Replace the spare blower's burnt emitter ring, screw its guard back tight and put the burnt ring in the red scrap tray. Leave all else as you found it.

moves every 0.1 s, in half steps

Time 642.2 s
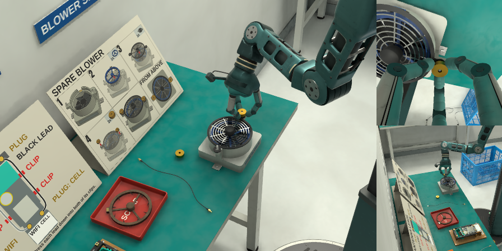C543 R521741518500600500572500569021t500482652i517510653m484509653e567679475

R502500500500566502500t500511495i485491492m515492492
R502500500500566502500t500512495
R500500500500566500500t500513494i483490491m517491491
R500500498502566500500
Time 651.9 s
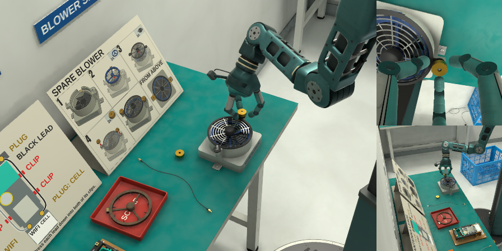C543 R521741518499600501568500573036t500474652i523513653m477513653e567679474

R500500500498446500500
R500500500500472498500
R500500500500490498500
hold
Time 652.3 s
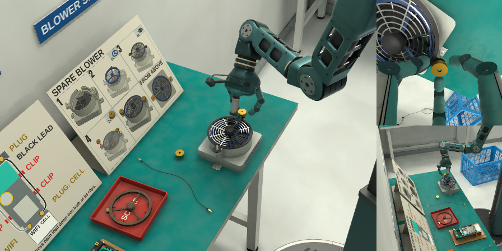C543 R521741518500600500547500588036t500474652i523513653m477513653e564678478

hold
Rt500502501i497498500m503498500
Rt500504501i495497500m505497500
Rt500505500i495497500m505497500
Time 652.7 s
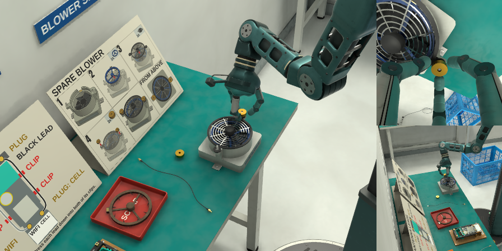C543 R521741518500600500547500588030t500477653i520511653m480511653e564678478

Rt500506500i495497500m505497500
Rt500506500i495497500m505497500
Rt500506500i499499500m505497500
Rt500504498i495497497m505497497
R500500500t500508496i488493494m511494494
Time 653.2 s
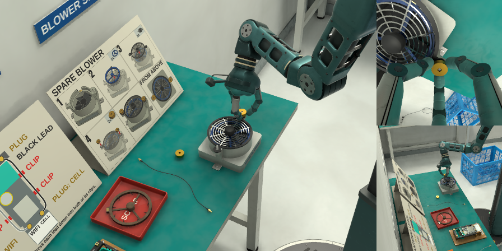C543 R521741518500600500547500588022t500481654i518510653m484510654e564678478

Rt500510494i486492492m513493492
Rm512493493
R500498500500502500500i487493494
R500498500500510500500t500509496
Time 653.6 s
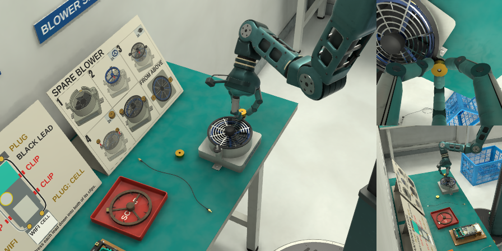C543 R521741518500600500548500588021t500482652i516509652m484509652e564678478

R500500500500520500500
R500500500500532500500
R500498498500542500500
R500498498500546500500
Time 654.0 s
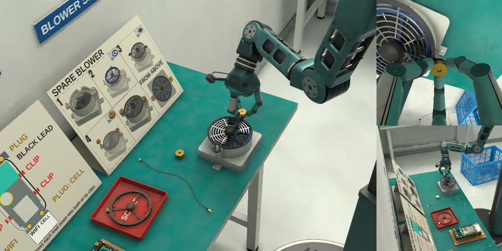C543 R521741518500600500566500575021t500482652i516509653m484509652e566679475

R500500500500546500500
R500500500500546502500t500511495i486492492m514492493
R500498500502546502500i485491492m515492492
R500500500502546500500
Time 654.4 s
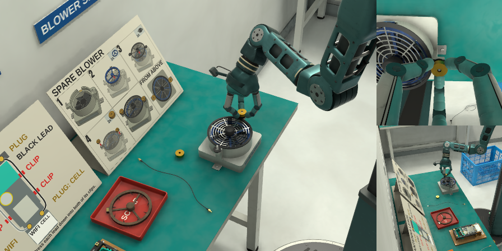C543 R521741518500600500587500549020t500482652i516509653m484509652e570680470

R500500500500546500500t500512494i484491491m516491491
R498498500500546500500
R498500500500546500500
R500500500502546500500i483490491
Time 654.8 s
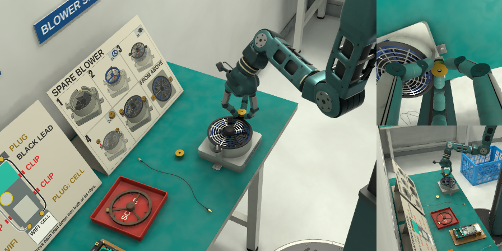C543 R521741518500600500599500516020t500482652i516509652m484509652e572681465

R500498500502546500500t500512495m517490491
R500498500500546500500
R500498500500546500500
R500498500500546500500
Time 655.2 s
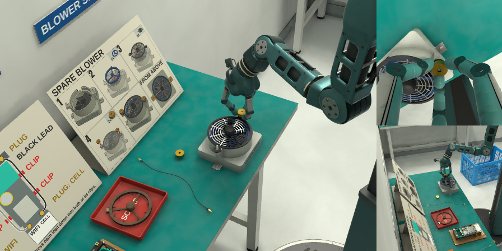C543 R521741518500600500598500482020t500482652i516509653m484509652e575681461

R500498500502546500500
R500498500502546500500
R500498498500544500500
R500498498500536502500
